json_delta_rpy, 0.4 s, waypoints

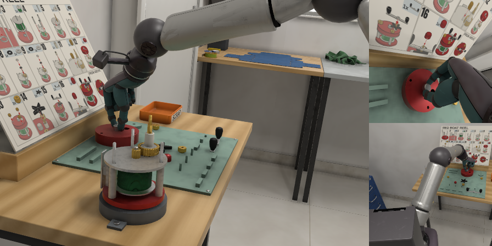R 645 -380 40, -5 -3 -100, 57 -82 0, 5, tips 15 32 124, 16 59 125, 6 45 64, -10 42 57, -22 41 51. Base. Camera 588 554 339, -10 -95 -29, -99 8 8

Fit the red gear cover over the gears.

{"arm": {"position": {"x": -6.9, "y": 40.6, "z": 50.0}, "rotation": {"roll": 0.0, "pitch": 0.0, "yaw": 0.5}, "grip": 0.00, "thumb": {"thumb_x": 1.0, "thumb_y": 14.3, "thumb_z": -4.6}, "index": {"index_x": 2.1, "index_y": -14.5, "index_z": -5.0}, "middle": {"middle_x": 0.0, "middle_y": 0.4, "middle_z": -0.9}, "ring": {"ring_x": -0.5, "ring_y": 0.8, "ring_z": -0.6}, "little": {"little_x": 0.4, "little_y": -0.3, "little_z": -0.1}}, "base": {"forward": 0.0, "left": 0.4, "turn_left": 0.0}}
